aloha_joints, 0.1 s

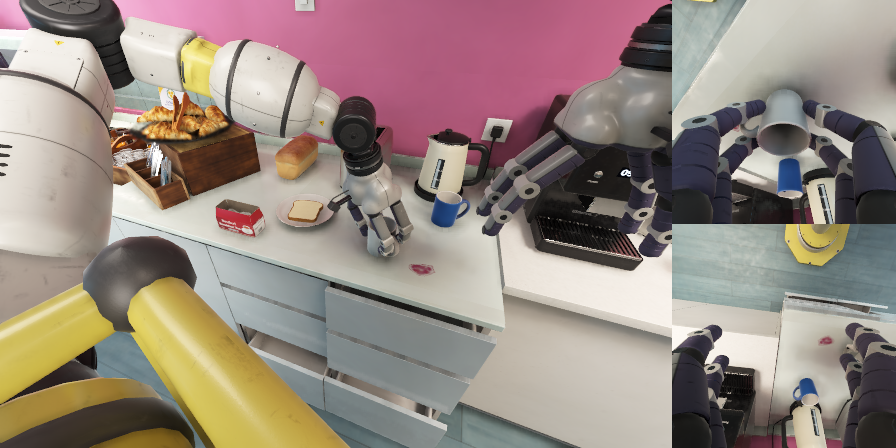R joints 118 11 -94 79 -63 97 131, 675 0 1177, 0 0 -100, -46 89 0, 202, tips 29 -117 235, 29 116 235, -29 116 235, -29 -116 235. L joints -47 131 46 117 -80 56 125, 687 346 964, 28 -12 -95, 39 92 0, 59, tips 30 42 233, 29 -43 233, -29 -40 233, -29 40 233. Torso joints 590. Camera 137 55 1469, 61 51 -61, 64 -77 0
[-0.825, 2.280, 0.794, 2.036, -1.401, 0.971, 2.180, 0.29, 0.030, 0.042, 0.233, 0.029, -0.043, 0.233, -0.029, -0.040, 0.233, -0.029, 0.040, 0.233, 2.059, 0.197, -1.646, 1.373, -1.105, 1.686, 2.282, 1.00, 0.029, -0.117, 0.235, 0.029, 0.116, 0.235, -0.029, 0.116, 0.235, -0.029, -0.116, 0.235, 0.590]

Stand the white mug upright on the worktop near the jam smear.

[-0.827, 2.280, 0.794, 2.037, -1.405, 0.968, 2.182, 0.46, 0.029, 0.061, 0.234, 0.029, -0.061, 0.234, -0.029, -0.060, 0.234, -0.029, 0.061, 0.234, 2.059, 0.197, -1.646, 1.373, -1.105, 1.686, 2.282, 1.00, 0.029, -0.117, 0.235, 0.029, 0.116, 0.235, -0.029, 0.116, 0.235, -0.029, -0.116, 0.235, 0.590]
